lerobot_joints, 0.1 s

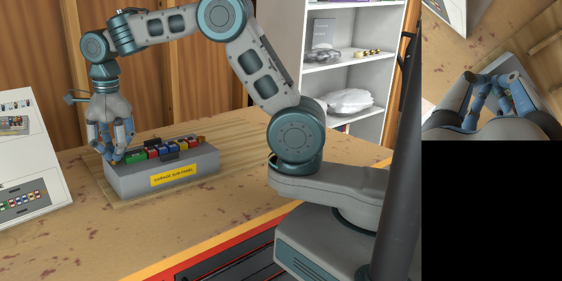R joints -30 -7 27 84 1 68 124, 551 344 106, 2 1 -100, 3 -100 -1, 6, tips 0 -12 158, 10 0 156, 0 13 158, -13 0 158. Torso joints 577. Base. Camera -246 622 476, 75 -54 -39, -59 -81 -1
{"j1.pos": -30.2, "j2.pos": -7.1, "j3.pos": 26.9, "j4.pos": 83.5, "j5.pos": 1.1, "j6.pos": 68.4, "j7.pos": 124.3, "grip.pos": 4, "thumb_x.pos": 0.0, "thumb_y.pos": -12.2, "thumb_z.pos": 157.8, "index_x.pos": 9.9, "index_y.pos": 0.0, "index_z.pos": 156.1, "middle_x.pos": 0.0, "middle_y.pos": 13.0, "middle_z.pos": 157.8, "ring_x.pos": -13.4, "ring_y.pos": 0.0, "ring_z.pos": 157.5, "t1.pos": 577.4, "forward.pos": 0.0, "left.pos": 0.0, "turn_left.pos": 0.0}

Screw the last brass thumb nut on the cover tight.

{"j1.pos": -34.1, "j2.pos": -1.7, "j3.pos": 29.1, "j4.pos": 83.8, "j5.pos": 0.2, "j6.pos": 67.5, "j7.pos": 151.6, "grip.pos": 0, "thumb_x.pos": 0.0, "thumb_y.pos": -12.0, "thumb_z.pos": 157.1, "index_x.pos": 14.5, "index_y.pos": 0.0, "index_z.pos": 159.4, "middle_x.pos": 0.0, "middle_y.pos": 5.0, "middle_z.pos": 155.8, "ring_x.pos": -4.4, "ring_y.pos": 0.0, "ring_z.pos": 155.5, "t1.pos": 575.7, "forward.pos": 0.0, "left.pos": 0.0, "turn_left.pos": 0.0}
